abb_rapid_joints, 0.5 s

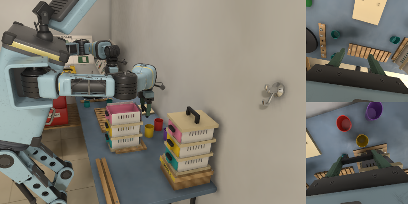R joints 112 21 -96 80 92 -84 59, 551 -93 149, 0 1 -100, 0 -100 -1, 85. L joints 103 48 -78 116 88 -97 67, 436 211 191, 0 0 -100, 1 -100 0, 70. Torso joints 452. Base. Camera 127 -1253 738, 34 85 -40, 94 -35 6
T_ROB_R: MoveAbsJ [111.6,20.6,-96.3,80.0,91.9,-83.9,59.5], vmax, fine, tool0;
T_ROB_R: g_MoveTo 85.0;
T_ROB_L: MoveAbsJ [103.0,48.4,-78.4,116.2,87.7,-97.2,67.5], vmax, fine, tool0;
T_ROB_L: g_MoveTo 70.0;
Set_torso [452.1];
Set_base [0.0,0.0,0.0];

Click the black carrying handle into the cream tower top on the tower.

T_ROB_R: g_MoveTo 75.0;
Set_base [17.8,81.4,-0.2];
